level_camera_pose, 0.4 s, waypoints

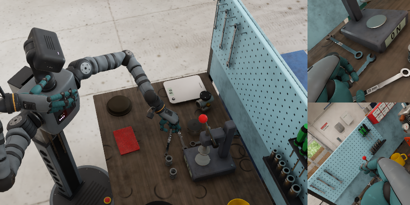R -321 845 765, 55 18 82, 83 4 -56, 96, tips 15 -12 123, 21 106 124, 4 106 125, -13 107 122, -28 104 102. L 57 1434 978, -4 98 -20, -98 -1 19, 9, tips 18 -30 106, 18 -65 108, 6 -43 74, -10 -40 66, -21 -39 60. Camera 1481, -1 77 63, 100 2 0
R420711441555518582583504444096t500500500i500500500m500500500r500500500l500500500 L514858494496598480402499519009t500500500i500500500m500500500r500500500l500500500

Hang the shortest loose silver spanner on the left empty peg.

L514872495495598480402499519009
